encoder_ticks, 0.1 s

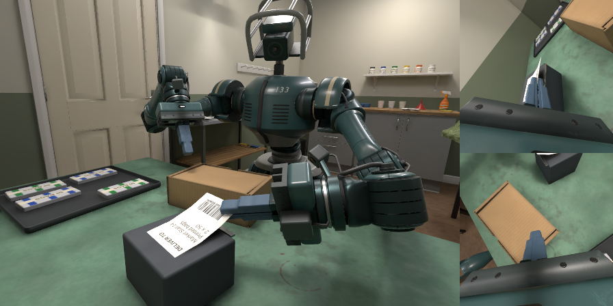R joints 74 26 -56 101 -102 85 2, 496 -7 932, 24 49 -84, 91 -42 1, 0. L joints 55 32 -22 53 -69 79 -142, 641 231 902, 32 -92 -22, -41 8 -91, 0. Torso joints 258. Base. Camera 913 427 1070, -78 -57 -24, -59 81 2
2892,2340,1410,3193,882,3018,2072,0,2678,2415,1797,2647,1264,2942,428,0,258,0,0,2048

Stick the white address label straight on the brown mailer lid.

2892,2340,1410,3193,882,3018,2072,0,2722,2409,1787,2627,1258,2952,451,0,258,0,0,2048
